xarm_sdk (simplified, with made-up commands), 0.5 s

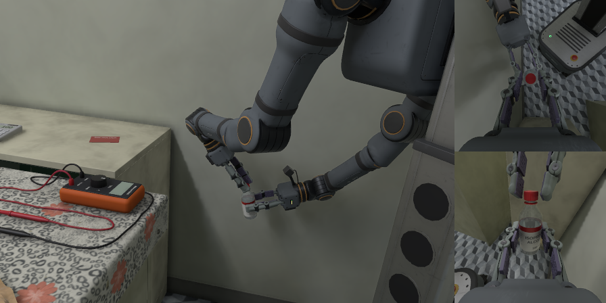R 431 83 570, 34 90 -26, 94 -33 9, 39. L 434 107 642, -29 -57 -77, -77 62 -17, 32. Camera -417 629 1102, 83 -44 -35, -44 -89 8
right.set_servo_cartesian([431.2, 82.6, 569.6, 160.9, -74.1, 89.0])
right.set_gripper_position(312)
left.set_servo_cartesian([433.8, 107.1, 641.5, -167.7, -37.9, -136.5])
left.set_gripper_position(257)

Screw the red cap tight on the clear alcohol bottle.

right.set_servo_cartesian([431.3, 82.4, 569.9, 160.8, -74.1, 89.1])
right.set_gripper_position(240)
left.set_servo_cartesian([433.8, 106.5, 641.4, -167.7, -38.0, -136.5])
left.set_gripper_position(87)
